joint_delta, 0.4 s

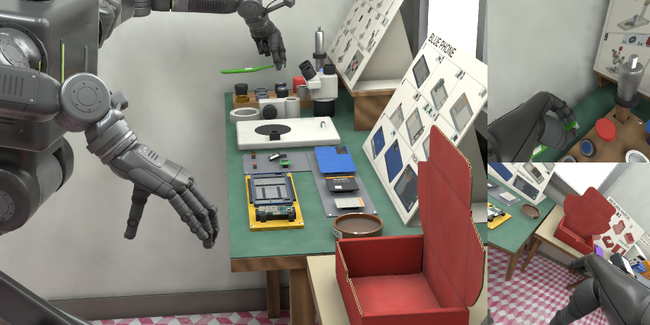R joints 40 110 -43 134 -112 42 -133, 374 -390 869, 0 0 -100, 100 0 0, 96, tips 15 -12 123, 21 106 124, 4 106 125, -13 107 122, -28 104 102. L joints 69 93 -68 77 60 -63 85, 403 748 847, 22 -5 -97, -6 -100 4, 8, tips 15 -33 124, 24 -57 125, 6 -55 125, -10 -43 56, -22 -41 51. Torso joints 193. Base. Camera 649 -1332 1329, -16 92 -35, 99 15 -5

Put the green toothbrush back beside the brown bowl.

L473422485362501570471492t500487496i499504499m499508496r500500500l501501501 B500500500
